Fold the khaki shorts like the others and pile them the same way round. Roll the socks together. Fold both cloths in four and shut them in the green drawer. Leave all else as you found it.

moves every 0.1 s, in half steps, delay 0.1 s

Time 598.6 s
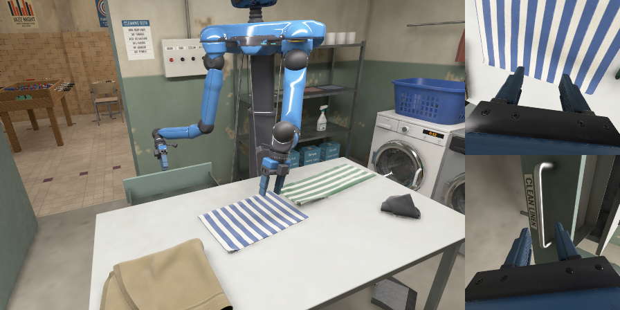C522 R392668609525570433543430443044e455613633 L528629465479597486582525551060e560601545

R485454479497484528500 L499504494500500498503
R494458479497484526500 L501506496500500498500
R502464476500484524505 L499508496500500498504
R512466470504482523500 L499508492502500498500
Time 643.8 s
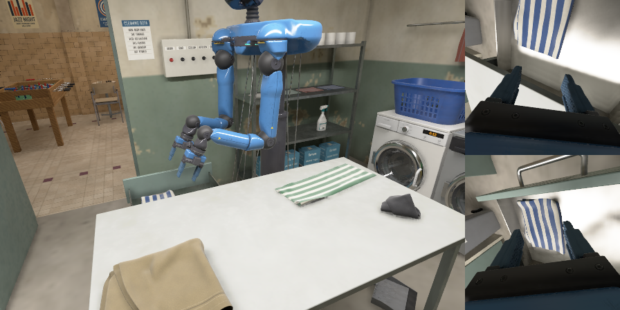C522 R417647584457588481581547535068e482614662 L438647536456588481581547535068e537614572

hold
R497492504 L489516504500500502488
R495484507498498500500 L476532508499500504477
R492482511 L468544510497500504500
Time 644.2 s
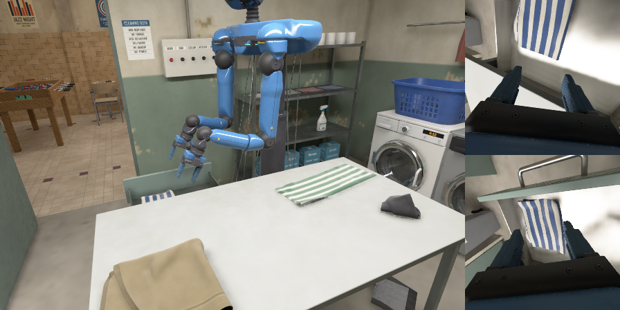C522 R416646585457588481581547535068e482614662 L436650536456588481580548535068e536614572

R490480512498498498503 L463550512497500506465
R490478512 L461552513497500506500
R490476512498500500500 L461552513497500506476
R492476513498500500500 L463550514499500506500
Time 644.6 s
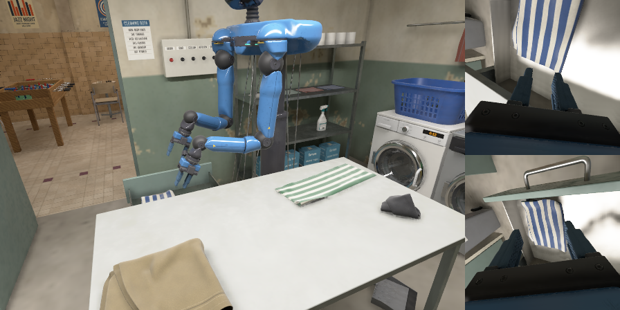C522 R414641587458588479581547535071e482614662 L427661539453586479579552534027e533614572

R492478513496498499500 L465548514499500506494
R492476513 L465550514
R492476513498498498503 L463550516499500504493
R492476511496498497500 L465550516499500506500
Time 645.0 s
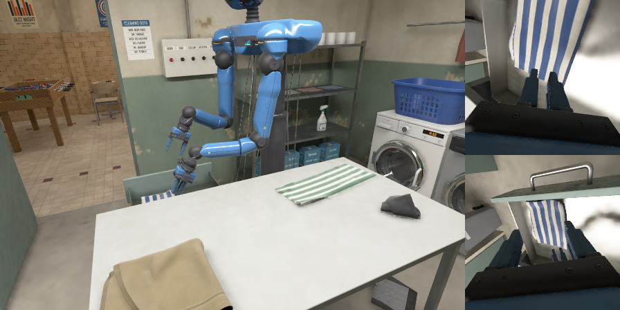C522 R412636590459588476581547535074e482614663 L419673542450584478577554533012e527614571

R490476512496498499500 L467548514497500504496
R492478511496498499500 L469544513497500504500
R494482509 L474540510499500504495
R497486508498498498500 L481534505499500504500
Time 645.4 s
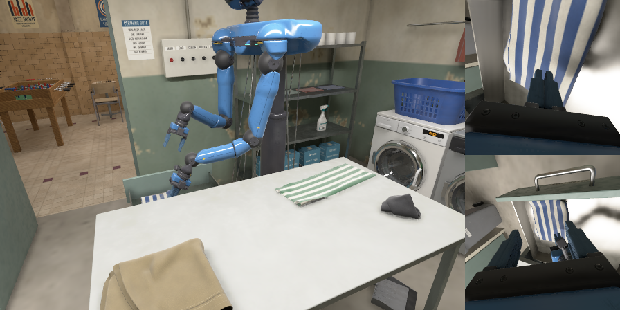C522 R410631593460588473581547535074e481614662 L412683545447582477575557533000e519612570

R497490508496498497503 L485528503
R497492506 L492524501
R497494504498498500500 L492518499
R497496504 L494518499
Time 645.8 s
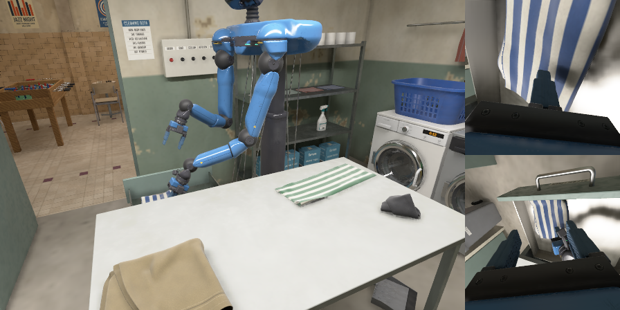C522 R410629594462588471581547535077e481614662 L409690546446581477574558532000e513610570

R499498504498500500500 L494516499
R500498502 L496512499
R500498502498498500500 L498508500
R500498500 L500504500
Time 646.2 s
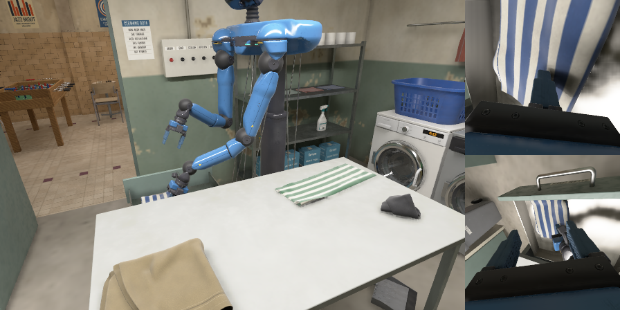C522 R409628595462587470581547535077e481614663 L408693545446581477574558532000e510609569

hold
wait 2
L500502500
L500504500
L500504500
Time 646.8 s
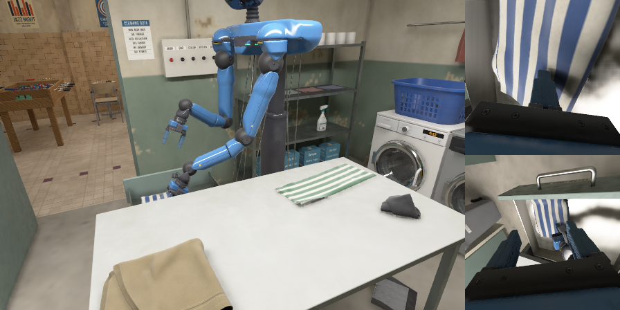C522 R409628595463587469581547535077e481614663 L408694545446581477574558532000e509609569

hold
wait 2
L500504500
L500506500
hold
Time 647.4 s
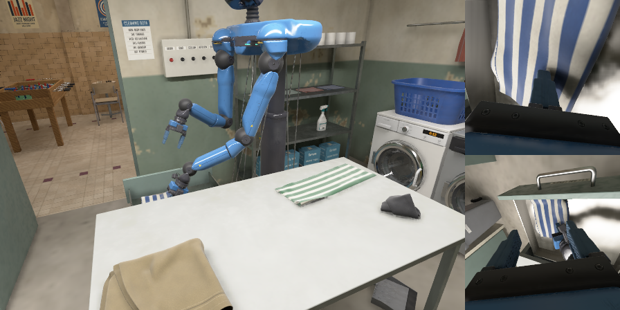C522 R409628595462587469581547535077e481614663 L407694545446581477574559532000e509609569

R500500500 L500506500500500500500
hold
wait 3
L496506497
L491504496
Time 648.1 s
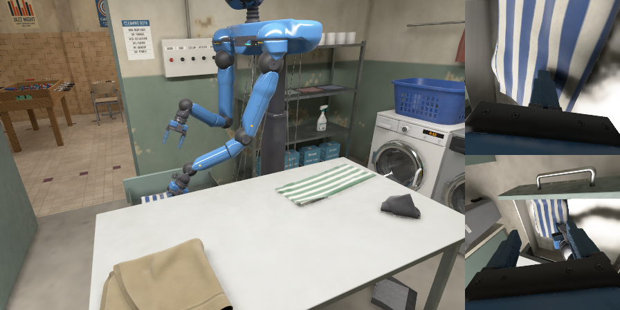C522 R409628595462587469581547535077e481614663 L407694545446581477574559532000e509609569

L487504494
L485504493
L483504493
L485504491
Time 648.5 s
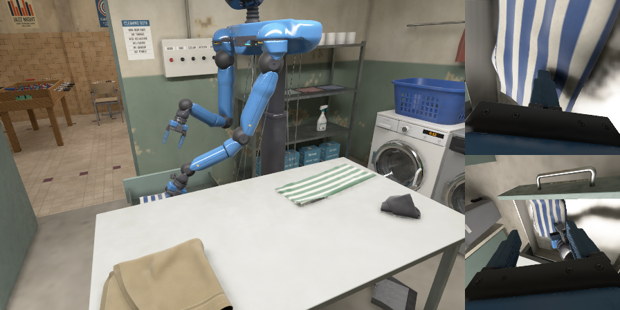C522 R409628595462587469581547535077e481614663 L405694544446581477574559532000e505607568

L487502492
L491502494
L494502497
hold
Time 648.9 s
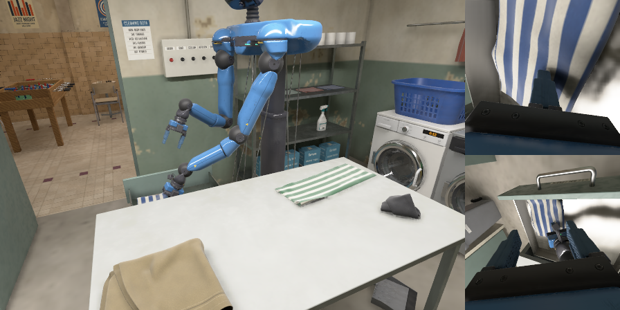C522 R409628595462587469581547535077e481614663 L402694543446581477574559532000e501606567

hold
hold
L502498500
L506472501
L511444504500500500510
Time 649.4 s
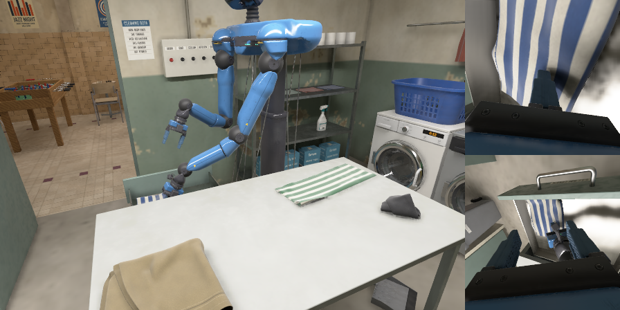C522 R409628595463587469581547535077e481614663 L402693543446581477574559532000e501606567

R502498500498506498500 L511430506500504500506
R504500503499512496503 L507428507499508496509
R504502503497518491500 L501434508499512494500
R504504501498524489500 L496440511499516492503
